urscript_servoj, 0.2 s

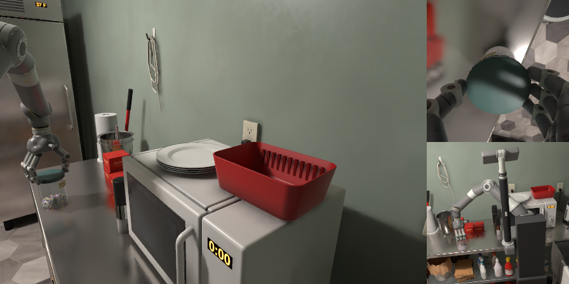R joints -52 47 21 85 -35 56 -131, 323 587 1054, 1 5 -100, -97 -24 -2, 100, tips 0 -62 176, 30 54 178, 0 62 178, -30 54 178. Torso joints 927. Camera 231 -624 1502, 60 74 -29, 78 -63 1
servoj([-0.9029, 0.8279, 0.3605, 1.4796, -0.6043, 0.9849, -2.2789])
rq_move(87)
set_thumb([0.000, -0.062, 0.176])
set_index([0.030, 0.054, 0.178])
set_middle([0.000, 0.062, 0.178])
set_ring([-0.030, 0.054, 0.178])
set_torso([0.927])

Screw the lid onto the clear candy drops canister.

servoj([-0.9329, 0.8491, 0.3431, 1.4382, -0.6294, 1.0425, -2.2845])
rq_move(111)
set_thumb([0.000, -0.037, 0.174])
set_index([0.030, 0.040, 0.177])
set_middle([0.000, 0.050, 0.179])
set_ring([-0.030, 0.040, 0.177])
